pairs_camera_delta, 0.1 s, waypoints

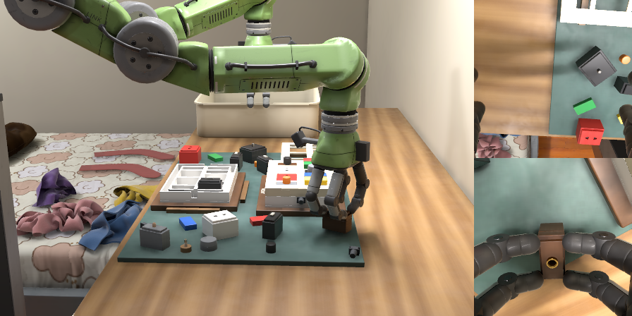R 170 97 1104, 2 96 27, 61 -23 76, 16, tips 18 -17 130, 18 15 130, -18 16 130, -18 -16 131. L 53 -150 1584, 1 96 27, -5 27 -96, 126, tips 18 74 147, 18 -74 147, -18 -74 147, -18 74 147. Base. Camera 430, -2 -96 -27

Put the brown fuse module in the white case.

R: position x=+0 y=-11 z=-3 rotation rx=-0.4 ry=-0.8 rz=-0.1 grip=-15 thumb thumb_x=+0 thumb_y=+5 thumb_z=-3 index index_x=+0 index_y=-9 index_z=-5 middle middle_x=+0 middle_y=-10 middle_z=-5 ring ring_x=+0 ring_y=+11 ring_z=-6 | L: position x=+0 y=+1 z=+1 rotation rx=-0.1 ry=+0.1 rz=-0.2 | base forward=+1 left=+0 turn_left=+0.0
